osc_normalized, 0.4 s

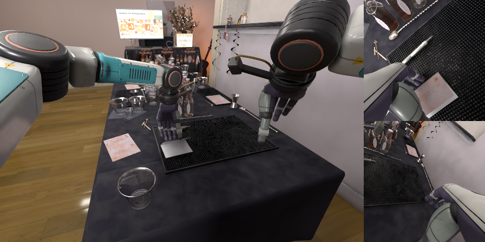R 573 14 204, 0 0 -100, 100 0 0, 93, tips 15 -10 122, 21 103 119, 4 105 123, -13 105 119, -28 101 98. L 628 281 58, -40 -42 -81, -57 -58 58, 87, tips 15 4 122, 21 -98 121, 4 -99 123, -13 -100 119, -28 -98 100. Camera 183 40 402, 79 39 -48, 44 -90 0

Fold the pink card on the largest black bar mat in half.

[0.000, 0.000, 0.000, 0.000, 0.000, 0.000, -1.00, 0.000, 0.000, 0.000, 0.000, 0.000, 0.000, 0.000, 0.000, 0.000, 0.000, 0.000, 0.000, 0.000, 0.000, 0.000, -0.009, -0.009, -0.025, 0.000, 0.000, 0.000, -0.89, 0.000, 0.000, 0.000, 0.000, 0.000, 0.000, 0.000, 0.000, 0.000, 0.000, 0.000, 0.000, 0.000, 0.000, 0.000]
